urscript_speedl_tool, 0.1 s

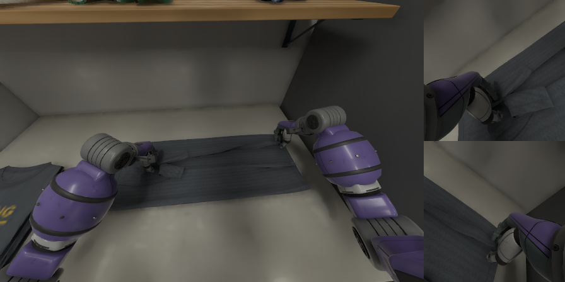R 288 457 393, 1 100 -7, -10 7 99, 26, tips 15 26 125, 21 67 126, 4 68 125, -12 68 122. L -216 446 276, 1 100 -5, 10 -5 -99, 26, tips 15 -26 124, 21 -67 125, 4 -68 125, -13 -68 122. Base. Head -6 49. Camera 1285, 0 75 66, 100 0 0

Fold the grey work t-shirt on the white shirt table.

speedl(in_tool([0.000, -0.017, 0.002, 0.04, 0.01, 0.00]), a=5) # right
rq_move(165) # right
set_thumb([0.000, -0.012, 0.000]) # right
set_index([0.000, 0.009, 0.000]) # right
set_middle([0.000, 0.021, 0.000]) # right
set_ring([0.000, 0.000, 0.000]) # right
speedl(in_tool([-0.002, 0.018, 0.000, -0.06, 0.02, 0.00]), a=5) # left
rq_move(160) # left
set_thumb([0.000, 0.011, 0.001]) # left
set_index([0.000, 0.000, 0.000]) # left
set_middle([0.000, 0.000, 0.000]) # left
set_ring([0.000, -0.014, 0.000]) # left
set_base([0.000, 0.000, 0.00])
set_head([0.00, 0.00])
